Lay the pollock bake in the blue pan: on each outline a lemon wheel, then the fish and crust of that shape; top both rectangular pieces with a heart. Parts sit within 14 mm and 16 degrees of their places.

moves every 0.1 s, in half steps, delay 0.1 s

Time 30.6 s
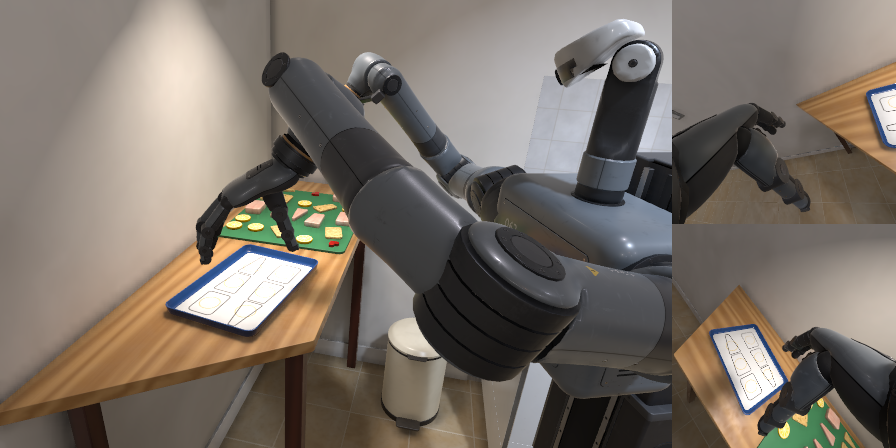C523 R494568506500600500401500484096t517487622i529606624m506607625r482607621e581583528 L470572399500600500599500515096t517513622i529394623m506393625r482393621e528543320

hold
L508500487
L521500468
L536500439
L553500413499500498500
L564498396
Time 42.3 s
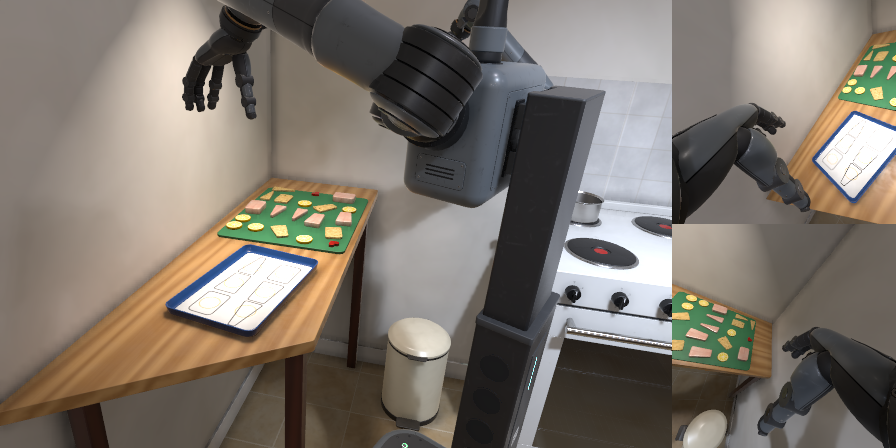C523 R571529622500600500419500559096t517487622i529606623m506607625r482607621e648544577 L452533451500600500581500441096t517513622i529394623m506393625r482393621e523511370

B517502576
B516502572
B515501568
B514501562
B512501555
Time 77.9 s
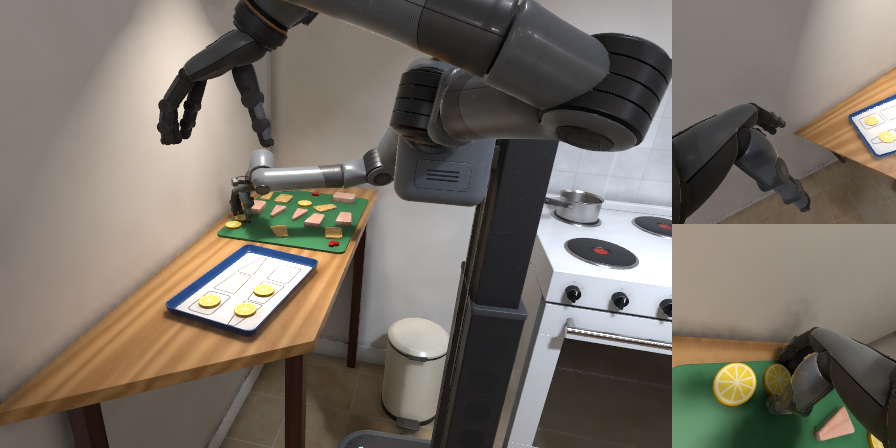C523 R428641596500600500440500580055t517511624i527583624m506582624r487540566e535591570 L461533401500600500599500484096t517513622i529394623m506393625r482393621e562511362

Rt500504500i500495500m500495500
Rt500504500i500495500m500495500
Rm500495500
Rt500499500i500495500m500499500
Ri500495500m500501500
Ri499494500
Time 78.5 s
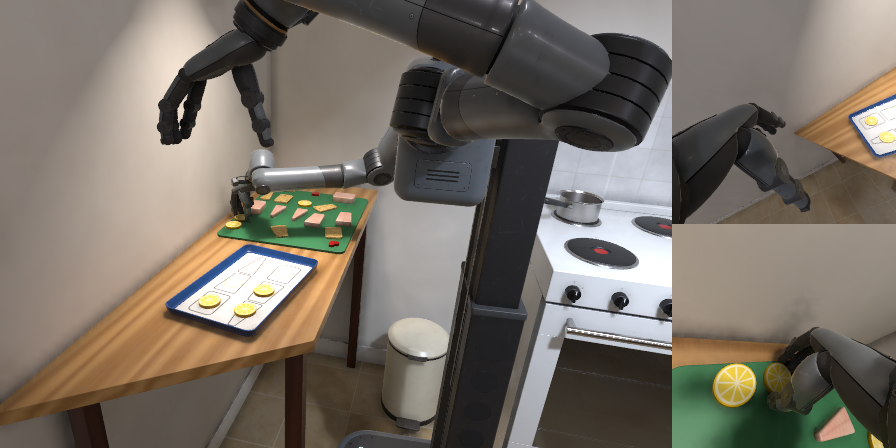C523 R428641596499600501440499580046t517515624i526579625m506576625r487540566e535591570 L461533401500600500599500484096t517513622i529394623m506393625r482393621e562511362

hold
Ri499494499
Ri499493499
Ri500496500
Rt501505499i500498499m500498499
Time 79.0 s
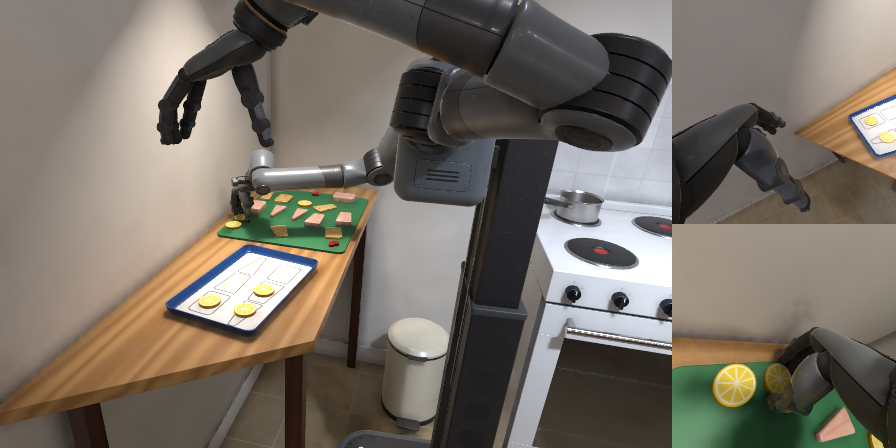C523 R428641596499600501440499580047t516514624i526577625m506577625r487540566e535591570 L461533401500600500599500484096t517513622i529394623m506393625r482393621e562511362

Rt501509499i500497499m500496499r500500497
R502504499i500496499
R502498499t500506500r500500497
R502488499i500494500r500500497
R501474502r500500497
R500456500t501507499m500497500r500500497
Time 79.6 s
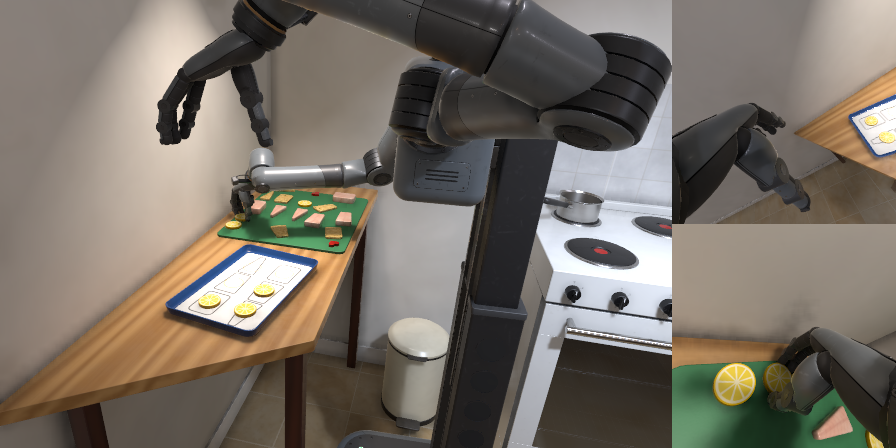C523 R428640595500600500440500580043t516516624i526576625m506575624r487540562e535591571 L461533401500600500599500484096t517513622i529394623m506393625r482393621e562511362

R500446500
R500462500r500501498
R498486501
hold
Rr500501499
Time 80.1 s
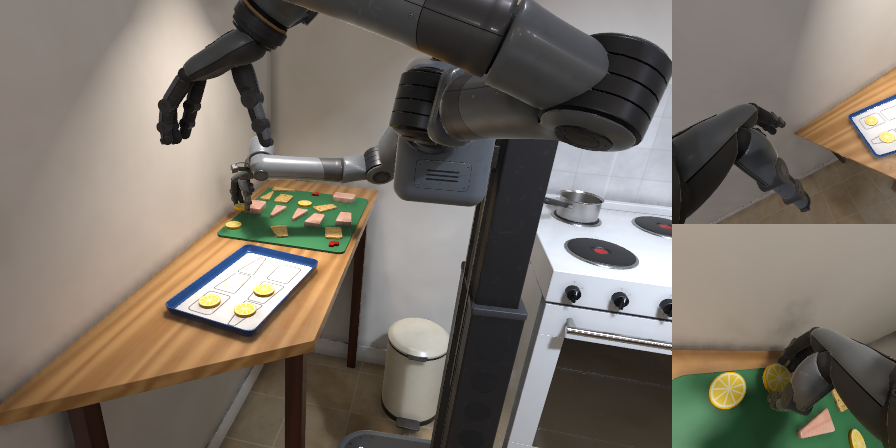C523 R428631595500600500439500580042t517517624i526576625m506574624r487541559e535590572 L461533401500600500599500484096t517513622i529394623m506393625r482393621e562511362

R501500496
R503494478500496500500
R506488456501492502500
R510488429501486502500
R510492406500480500500e518512490
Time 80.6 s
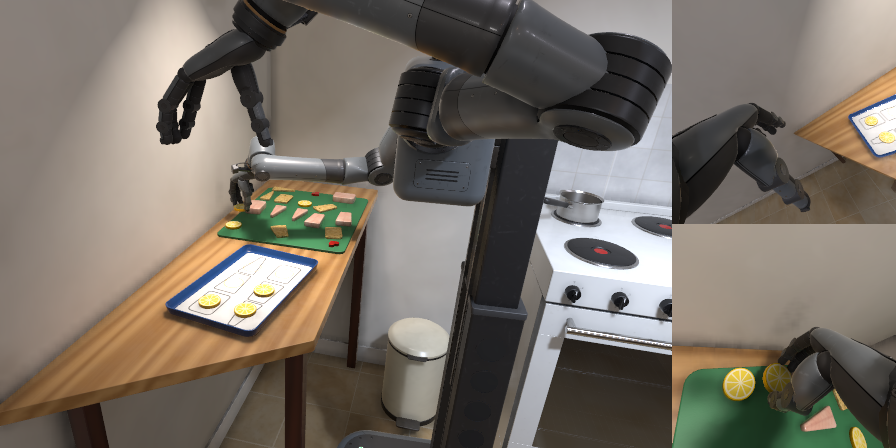C523 R429630589500600500436500577042t517517623i526576625m506574624r487542558e536591571 L461533401500600500599500484096t517513622i529394623m506393625r482393621e562511362

R513496388499476498500e516512486
R514498379500476500500e514514478
R513500377498476501500e511516475
R513500377497474499500e504514475
R515498377499474498500e499512473
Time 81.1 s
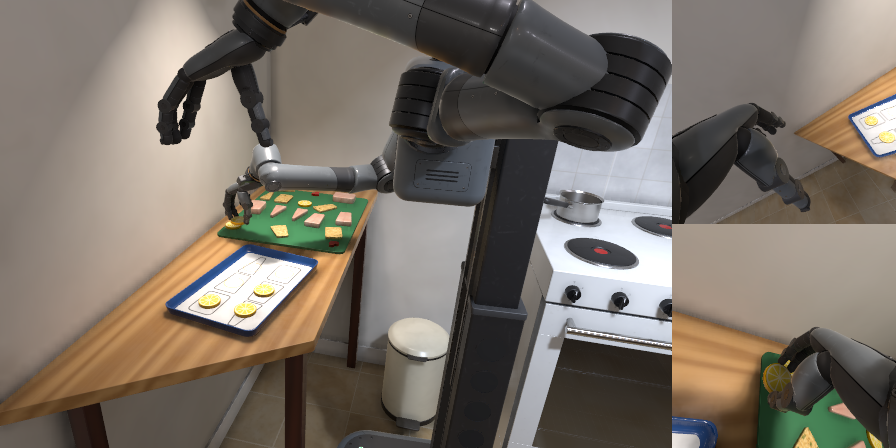C523 R433629558500600500421500561042t517517623i526576625m506574624r487542558e540595566 L461533401500600500599500484096t517513622i529394623m506393625r482393621e562511362

R514498379500476500500e497512472
R513500377498476501500e492510471
R513498377498474501500
R514500379500474500500
R515506381499476498500
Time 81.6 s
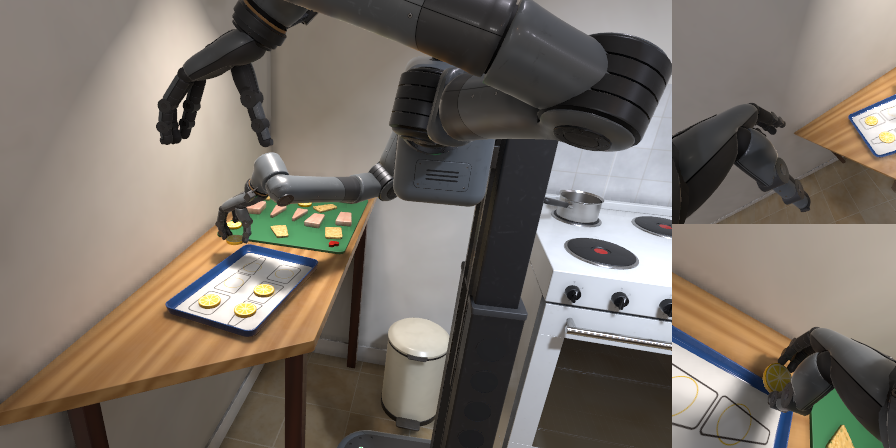C523 R437629525500600501409499541042t517517623i526576625m506574624r487542558e539598558 L461533401500600500599500484096t517513622i529394623m506393625r482393621e562511362

R513514388497476499500
R511522401498480501500
R511536427498484501500
R507546453498490501500e496502489
R505548477
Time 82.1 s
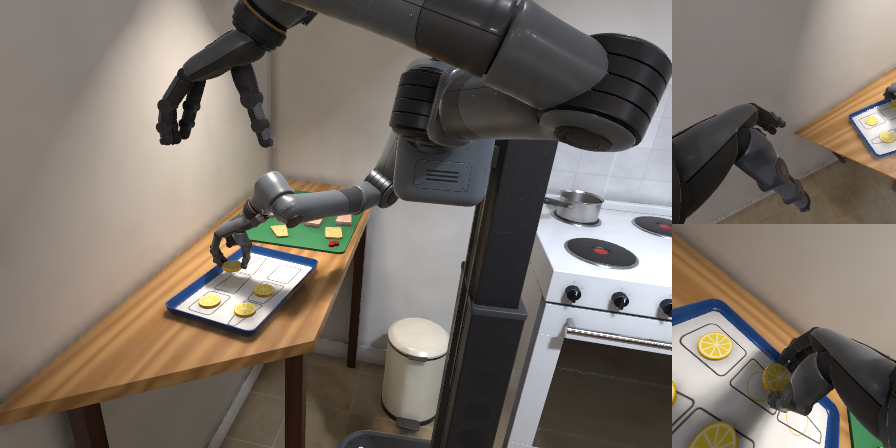C523 R440636500500600500403500524042t517517623i526576625m506574624r487542558e536600549 L461533401500600500599500484096t517513622i529394623m506393625r482393621e562511362

R502540493500498500500
R500526500
R500514500
hold
hold
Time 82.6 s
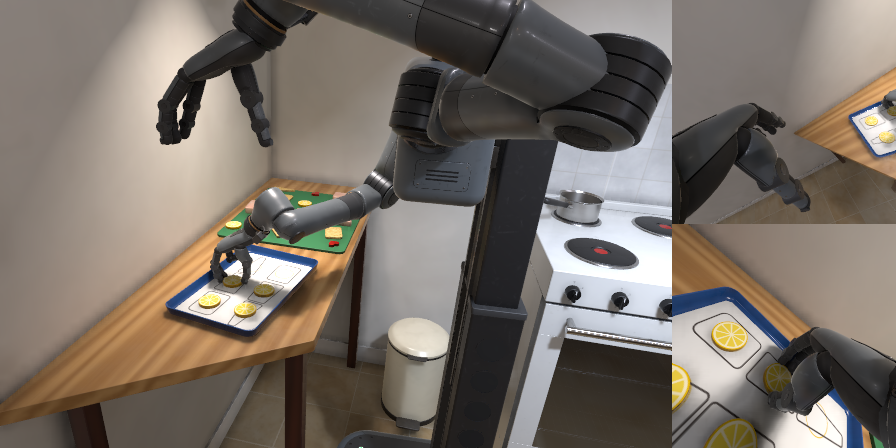C523 R440643498500600501403500522042t517517623i526576625m506574624r487542558e536600548 L461533401500600500599500484096t517513622i529394623m506393625r482393621e562511362

R501500502t500505499i500497499m500498499
R501498502t500502500i500499500m500499500
Rt500499500i500501500m500501500
R500496500t500499500i500502500m500502500
R500494500t500498500i500502500m500502500
R498490501t500498500i500502500m500503500
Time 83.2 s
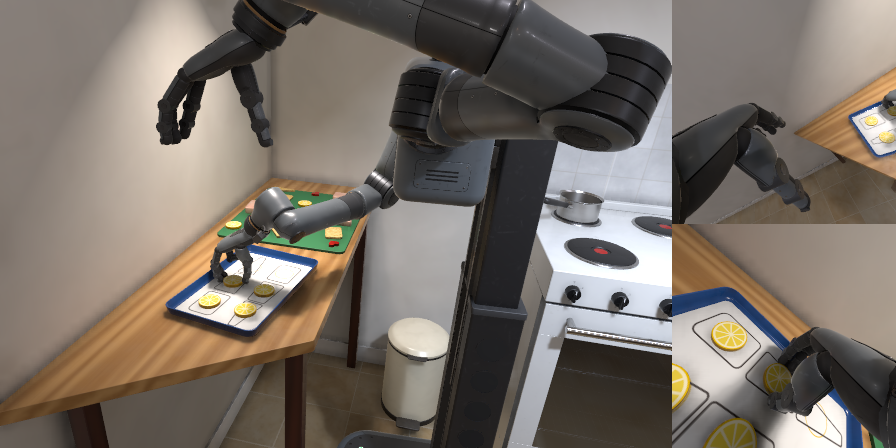C523 R440643498500600500403500522045t516515623i526577625m506575624r487542558e536600548 L461533401500600500599500484096t517513622i529394623m506393625r482393621e562511362

R498472501t500495500i500505500m500507500r500499502
R501452508t500496500m500506500r500499505
R510444541r500499506
R521450582r500500506e531494555
R529466611r500500504e550490572
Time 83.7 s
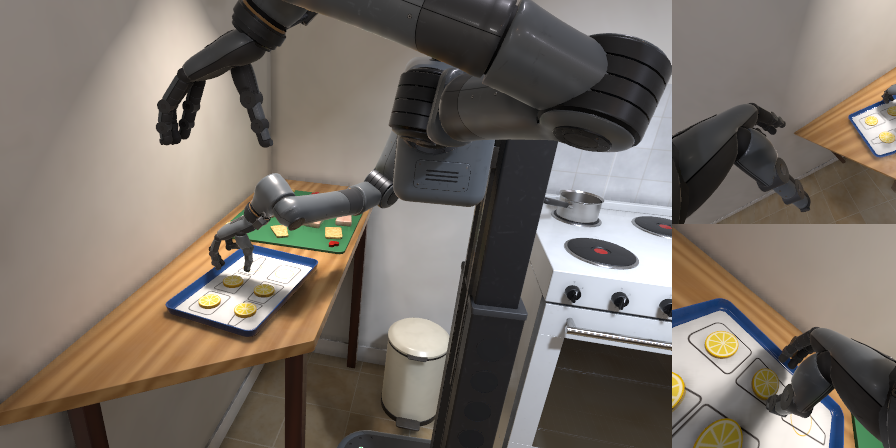C523 R440634501500600500403500522055t516511623i527582625m506582624r487540562e537600550 L461533401500600500599500484096t517513622i529394623m506393625r482393621e562511362

R532482626e564484576
R535494630e569478574
R535500628t500501500e570472571
R533500628e570466565
R533500630e571458560
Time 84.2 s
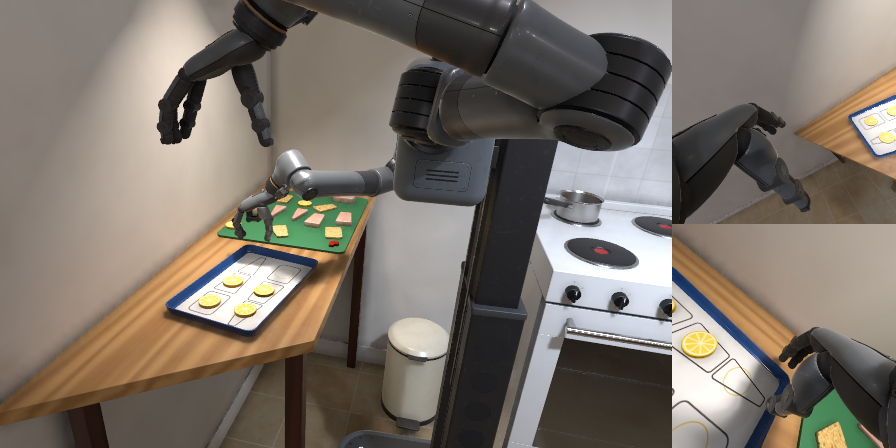C523 R449629534500600500402500522056t516510623i527582625m506582624r487540566e553595570 L461533401500600500599500484096t517513622i529394623m506393625r482393621e562511362

R535500630e567454555
R535500630500502500500e563450550
R533500630
R533500628
R535500628
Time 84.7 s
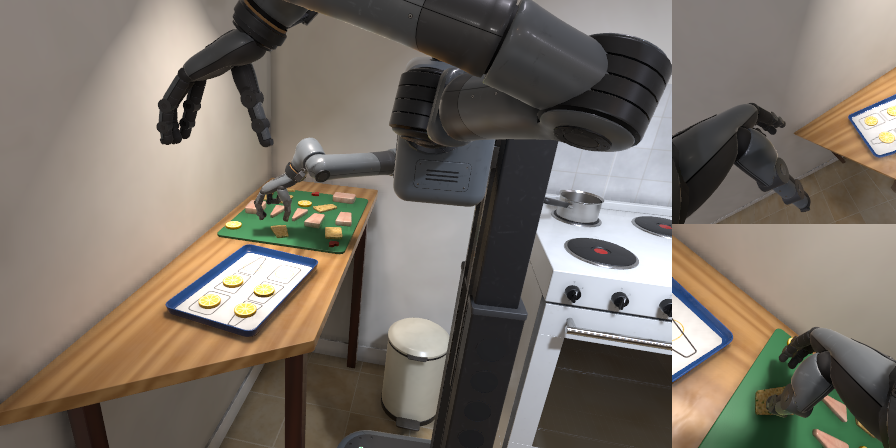C523 R458629568500600500403500522055t516511623i527582625m506582624r487540566e571582584 L461533401500600500599500484096t517513622i529394623m506393625r482393621e562511362

R535500630
R533502630
R534500632
R535500628
R533502624
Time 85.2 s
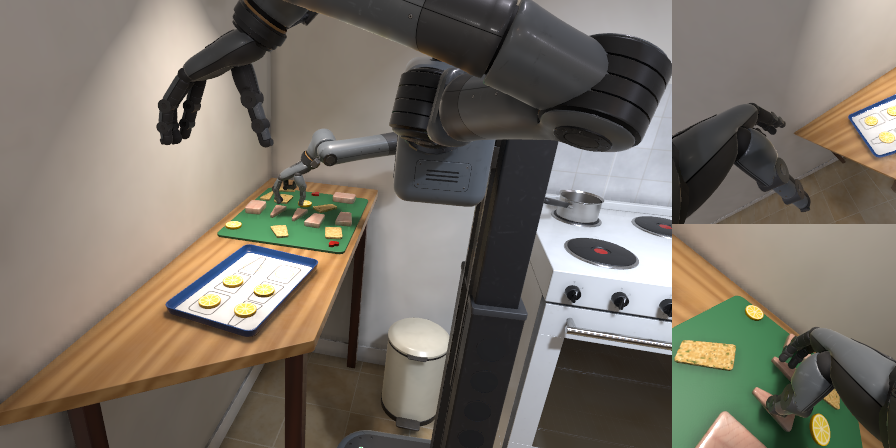C523 R467629603500600499403500522055t516511623i527582625m506582624r487540566e581567593 L461533401500600500599500484096t517513622i529394623m506393625r482393621e562511362

R530504612
R525506593
R521512573503502501500
R513516552
R508512529502500499500
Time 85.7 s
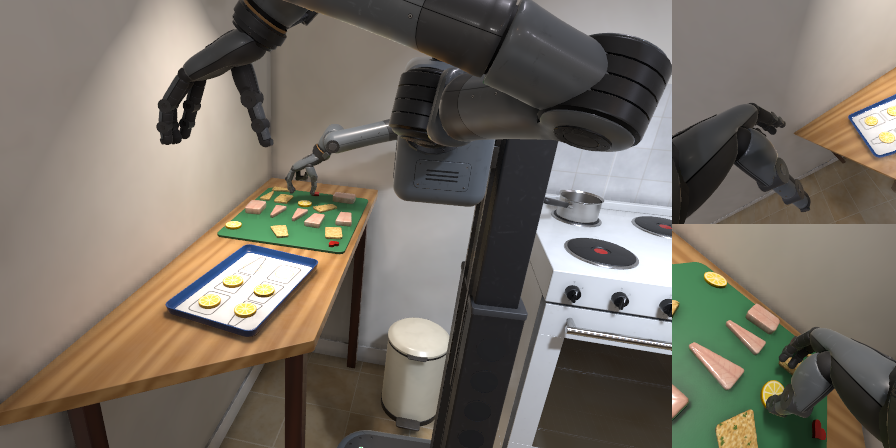C523 R475631630500600500403500523055t516511623i527582625m506582624r487540566e581557598 L461533401500600500599500484096t517513622i529394623m506393625r482393621e562511362

hold
hold
hold
hold
R503524497
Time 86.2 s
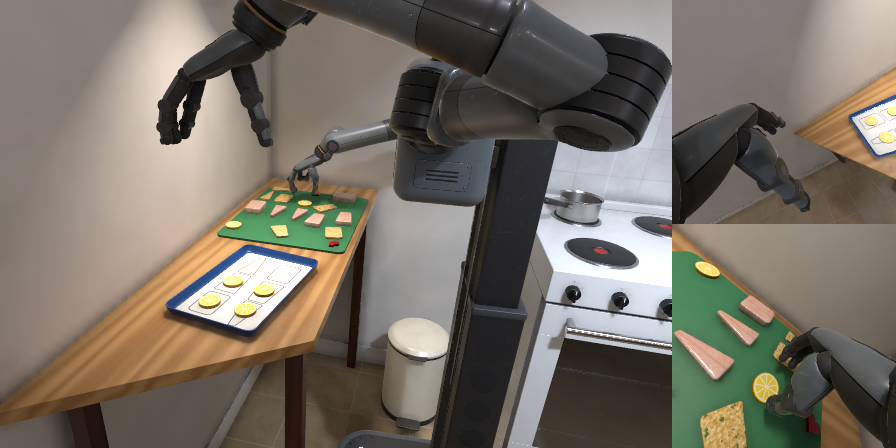C523 R475632634500600500403500522055t516511623i527582625m506582624r487540566e580557598 L461533401500600500599500484096t517513622i529394623m506393625r482393621e562511362

R507546496499500498500
R506550498
R500536500
R500522500
R502512499
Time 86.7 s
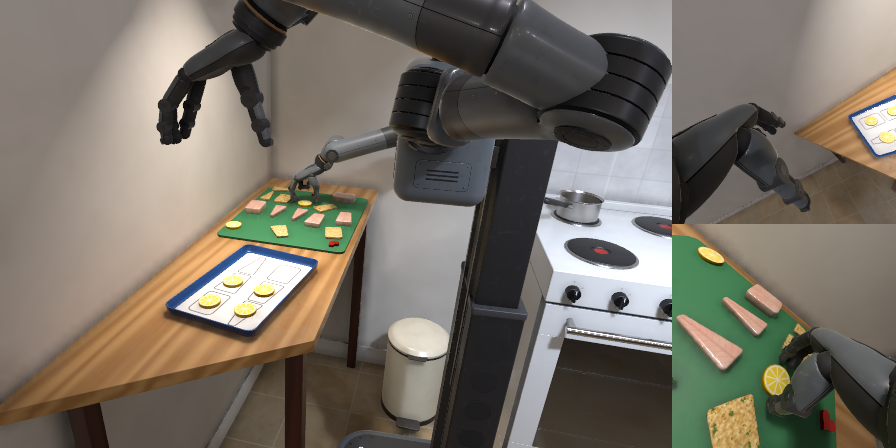C523 R476641634501600500403501522055t516511623i527582625m506582624r487540566e578562597 L461533401500600500599500484096t517513622i529394623m506393625r482393621e562511362

R502506499
hold
hold
Rt500503500i500497500m500498500
Rt500505500i500495500m500495500
hold
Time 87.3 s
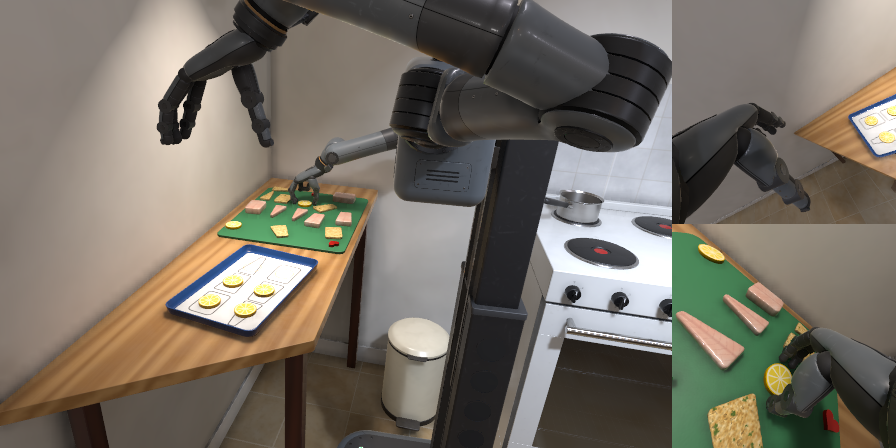C523 R476642634500600500403500522054t516511623i527582625m506582624r487540566e578563597 L461533401500600500599500484096t517513622i529394623m506393625r482393621e562511362

R502506499t500505500i500495500m500495500
Ri500495500m500495500
Rt501504500
Rt501499500i500495500m500501500
Ri500495500
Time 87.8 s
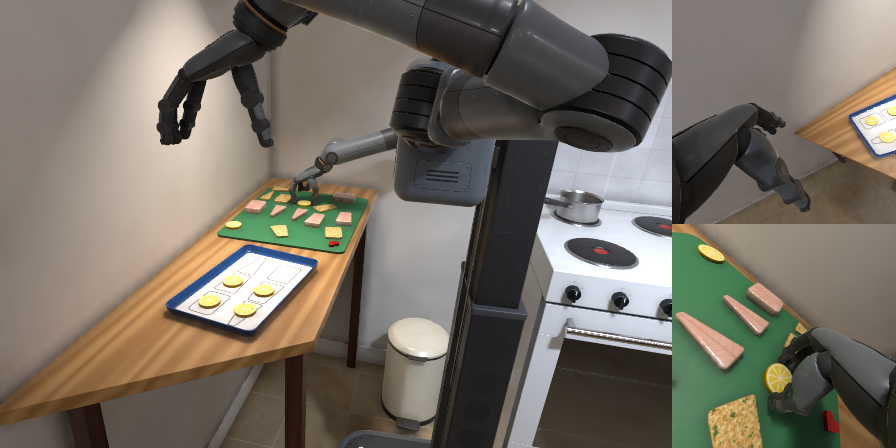C523 R476642634500600500403500522045t516515624i526578625m506576625r487540566e578563597 L461533401500600500599500484096t517513622i529394623m506393625r482393621e562511362

Rt500499500
Ri500495500
hold
Ri500498500
Rt500505500m500498500
Rt501508499i500496499m500497499r500500497
hold
R502504499m500497499r500500497
R502498499m500497500r500500497
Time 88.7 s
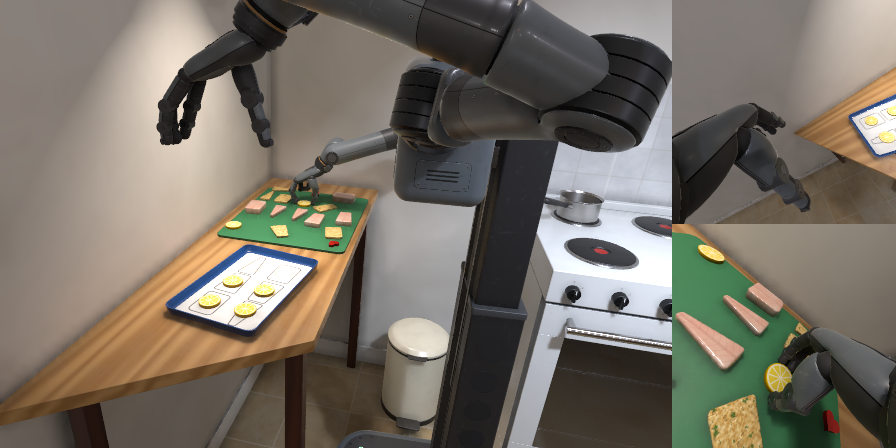C523 R476642634500600500403500522044t517516623i526577625m506576624r487541564e578563597 L461533401500600500599500484096t517513622i529394623m506393625r482393621e562511362

R502488499t500505500r500500497
R500474500i500494500
R500456500t500506500r500500497
R502446499
R500460500
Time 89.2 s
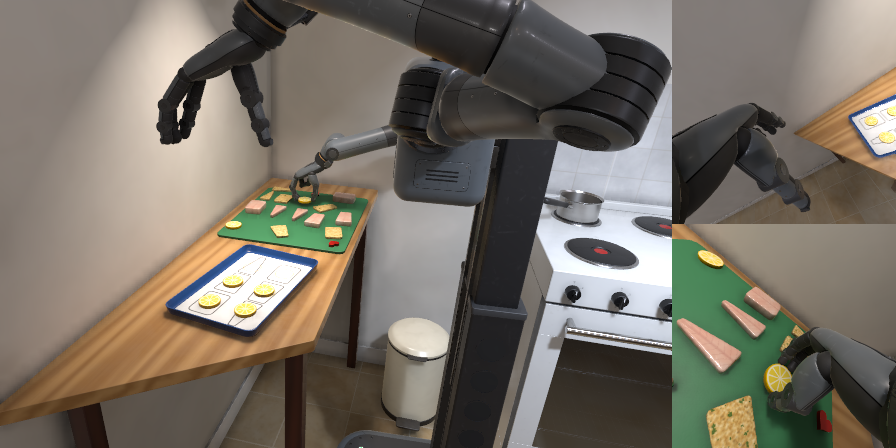C523 R476637633501600500403501523043t517516624i526575625m506575624r487541560e579560597 L461533401500600500599500484096t517513622i529394623m506393625r482393621e562511362

Rt501507499m500497499r500501499
R498500501
hold
R499500496
R501494477
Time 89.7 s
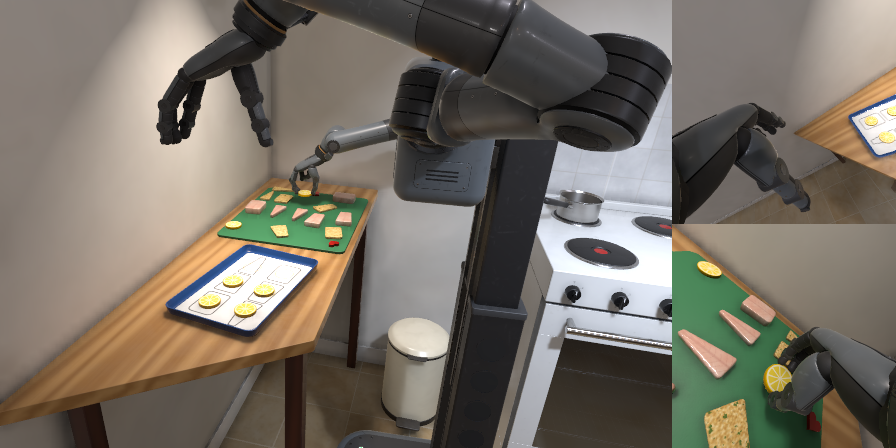C523 R476632634501600500403501523042t517517624i526575625m506575624r487541558e580557598 L461533401500600500599500484096t517513622i529394623m506393625r482393621e562511362

R499490452499500503500
R496490419
R495494392
R494496375
R492498370e516538471
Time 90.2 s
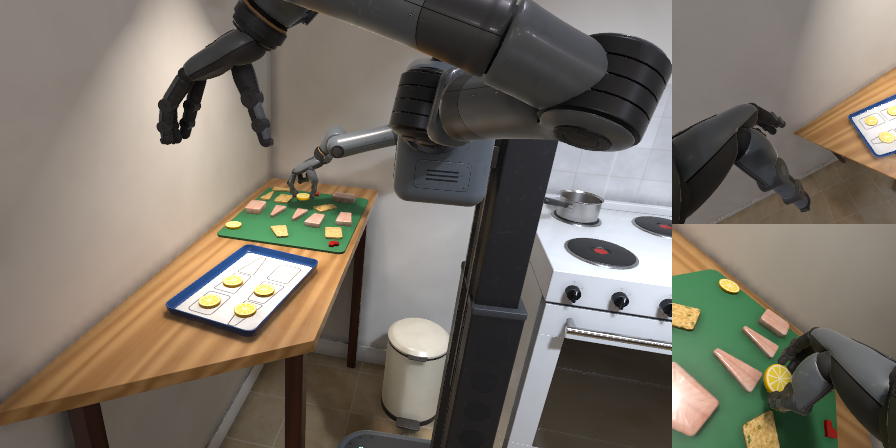C523 R475630617500600500403500523042t517517624i526575625m506575624r487541558e586561594 L461533401500600500599500484096t517513622i529394623m506393625r482393621e562511362

R489500368e507542470
R492500370
R491500368
R492500370
R491500368499498498500
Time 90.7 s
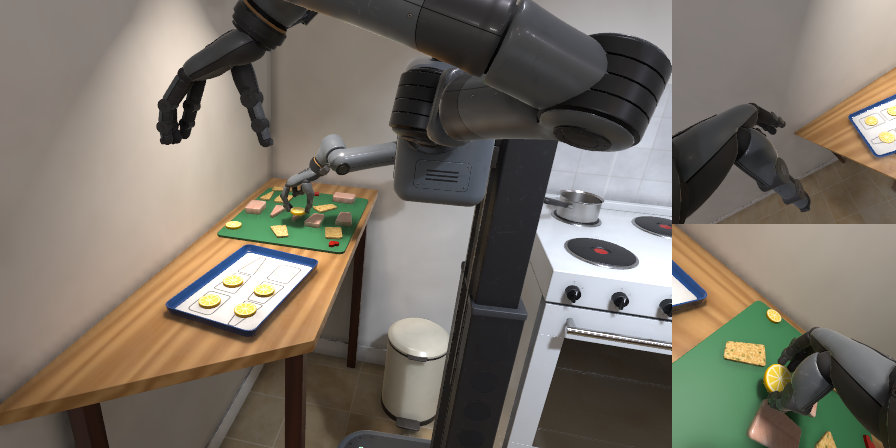C523 R473630582500600500403499523042t517517624i526575625m506575624r487541558e588573585 L461533401500600500599500484096t517513622i529394623m506393625r482393621e562511361

R491500368
R491498368
R493498367
R494500369e460548450
R492502370e455546448
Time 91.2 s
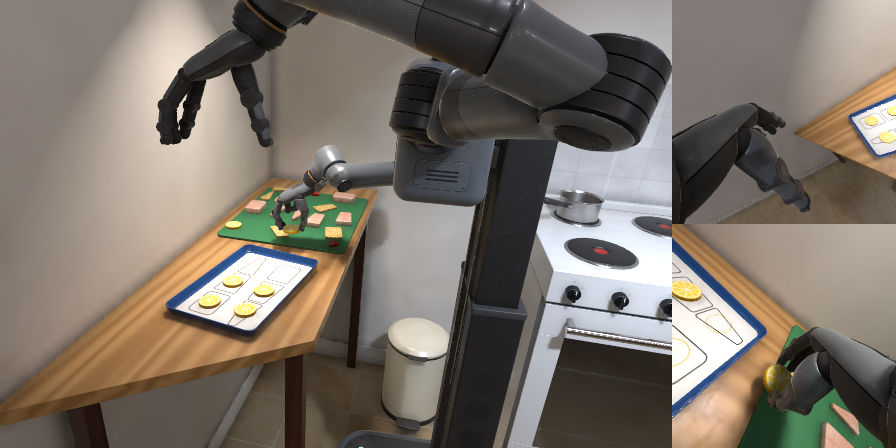C523 R472630550500600501403500523042t517517624i526575625m506575624r487541558e581588573 L461533401500600500599500484096t517513622i529394623m506393625r482393621e562511362

R492508376e456542443
R493518386e462536443
R497532410e474526454
R498544437
R500546468
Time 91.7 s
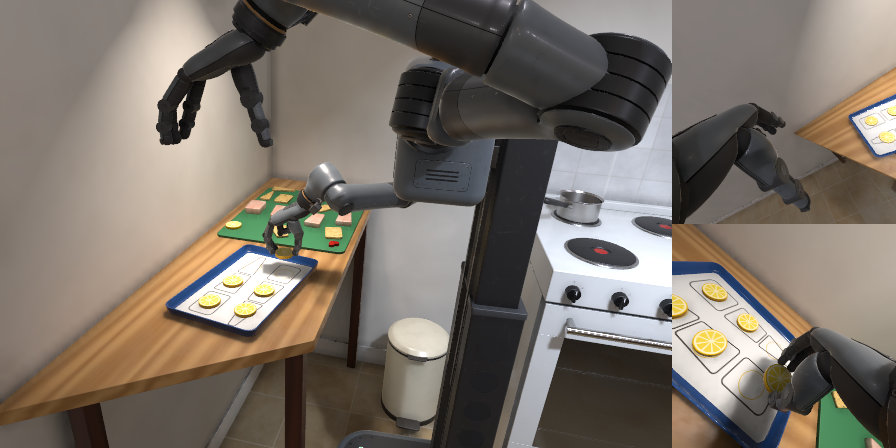C523 R470634516500600501403500523042t517517624i526575625m506575624r487541558e570598558 L461533401500600500599500484096t517513622i529394623m506393625r482393621e562511362

R501542489
R502530499
R501516502498500501500t500507499m500499500r500501500
hold
hold
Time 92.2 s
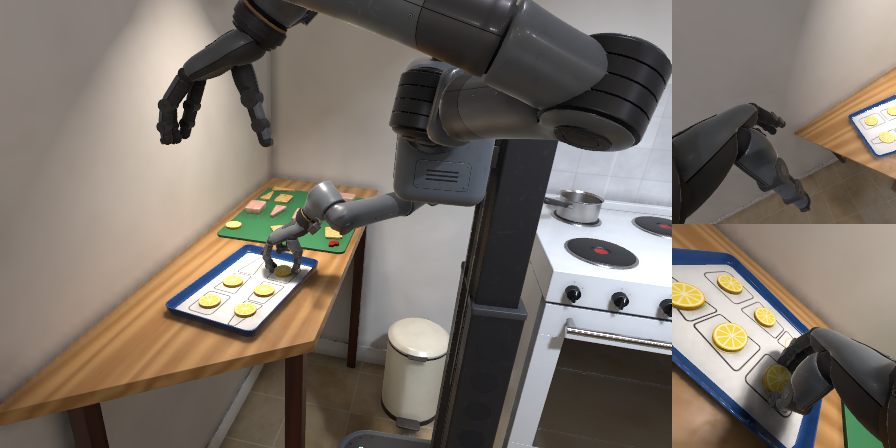C523 R470643511500600500403500523042t517517624i526575625m506575624r487542558e569599556 L461533401500600500599500484096t517513622i529394623m506393625r482393621e562511362

hold
Rt500503500i500498500m500499500
R500498500t501500500i500499500m500499500
R500496500t500499500i500501500m500501500
R500494500t500498500i500502500m500502500
R500494500t500498500i500503500m500503500
